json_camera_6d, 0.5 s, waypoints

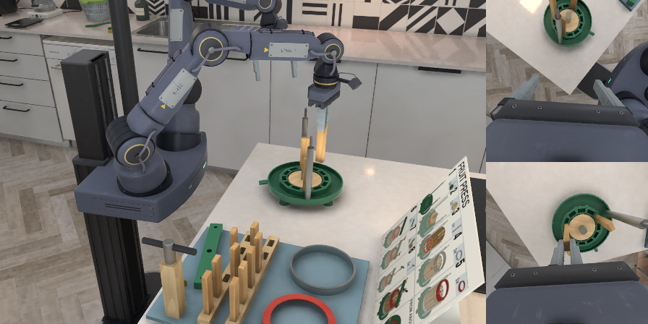R 226 -105 1384, 1 87 49, -54 41 -73, 10. L 106 -274 1538, 11 99 11, -97 13 -22, 110. Base. Camera 789, -1 -87 -49
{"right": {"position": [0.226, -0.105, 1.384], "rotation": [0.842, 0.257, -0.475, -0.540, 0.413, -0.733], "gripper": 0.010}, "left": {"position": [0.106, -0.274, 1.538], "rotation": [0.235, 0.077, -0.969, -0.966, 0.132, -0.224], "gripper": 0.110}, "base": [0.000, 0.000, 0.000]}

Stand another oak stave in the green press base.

{"right": {"position": [0.214, -0.096, 1.411], "rotation": [0.843, 0.253, -0.475, -0.538, 0.415, -0.734], "gripper": 0.000}, "left": {"position": [0.105, -0.274, 1.538], "rotation": [0.234, 0.078, -0.969, -0.966, 0.132, -0.223], "gripper": 0.110}, "base": [0.000, 0.000, 0.000]}
